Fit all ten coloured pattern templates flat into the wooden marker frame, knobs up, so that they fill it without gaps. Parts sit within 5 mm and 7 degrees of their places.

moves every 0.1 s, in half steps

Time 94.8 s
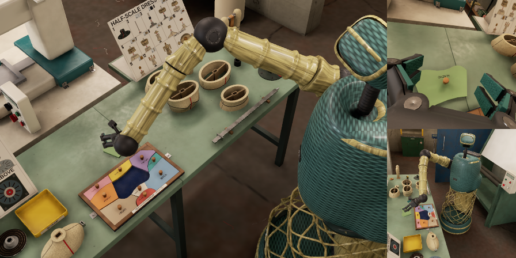C550 R419838533475563574595499532112e510726544

R496514504502524501500
R499506502502510501500
hold
R501500498500500500500
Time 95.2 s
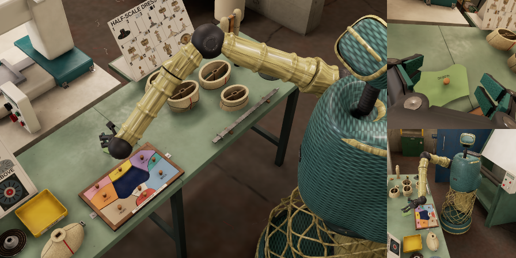C550 R418840534481562576597499525112e508731542

hold
R498502499500500500460
R496516503499500502460
R494528504499502502460
R496524503499502502460
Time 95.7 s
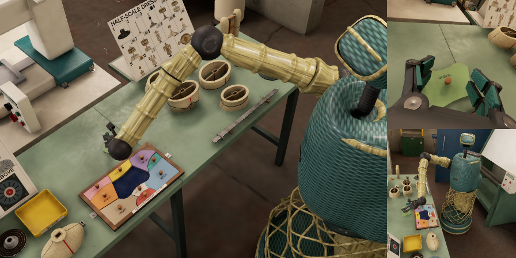C550 R417843534481563576597500524071e507734542

R500512500499500502460
R501502498500500500460
R500500500500500500463
hold
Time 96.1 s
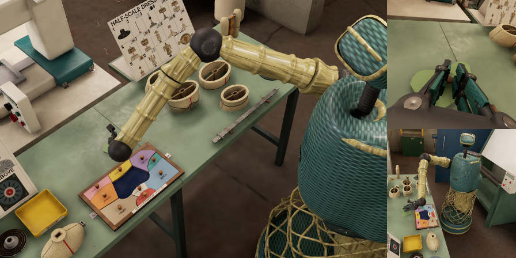C550 R417844534481563576597500524014e507735541

R500500500
hold
hold
R500488496500492500500
R503474490500482500500e515462501
